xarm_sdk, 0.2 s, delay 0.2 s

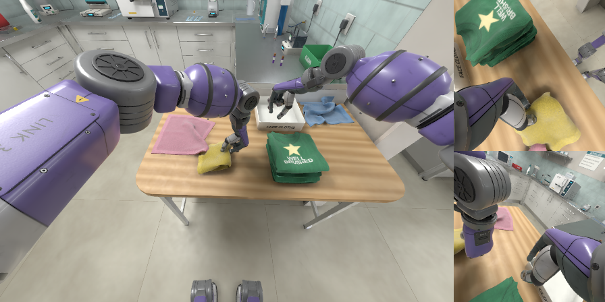R 603 -174 970, -7 11 -99, 82 58 0, 12, tips 15 28 124, 15 65 125, 6 44 74, -10 40 66. L 523 4 856, -6 67 -74, -6 74 67, 0, tips 16 -37 124, 16 -58 124, 7 -45 62, -10 -44 55. Base. Head 0 52. Camera 161 0 1308, 62 0 -78, 0 -100 0
right.set_servo_cartesian([602.7, -173.9, 970.0, 179.8, -7.8, 125.2])
right.set_gripper_position(106)
right.move_thumb(14.9, 27.7, 124.2)
right.move_index(15.5, 65.4, 124.9)
right.move_middle(6.4, 43.9, 74.5)
right.move_ring(-9.8, 39.9, 65.7)
left.set_servo_cartesian([522.6, 4.4, 856.1, 138.0, -0.2, -175.2])
left.set_gripper_position(0)
left.move_thumb(16.2, -37.0, 123.7)
left.move_index(15.9, -58.2, 124.3)
left.move_middle(6.6, -44.8, 62.5)
left.move_ring(-9.9, -43.6, 55.4)
base.move(0.0, 0.0, 0.0)
head.move(-0.1, 51.7)

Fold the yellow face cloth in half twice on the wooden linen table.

right.set_servo_cartesian([602.7, -174.0, 969.9, 179.8, -7.8, 125.2])
right.set_gripper_position(108)
right.move_thumb(15.0, 27.5, 124.2)
right.move_index(15.3, 65.7, 124.9)
right.move_middle(6.3, 43.8, 74.5)
right.move_ring(-9.8, 39.9, 65.8)
left.set_servo_cartesian([524.4, -19.3, 841.4, 134.1, 0.1, -175.1])
left.move_thumb(16.2, -46.0, 120.7)
left.move_index(16.8, -49.7, 121.4)
left.move_middle(6.6, -44.9, 62.6)
left.move_ring(-9.8, -43.7, 55.4)
base.move(-0.1, -0.2, 0.0)
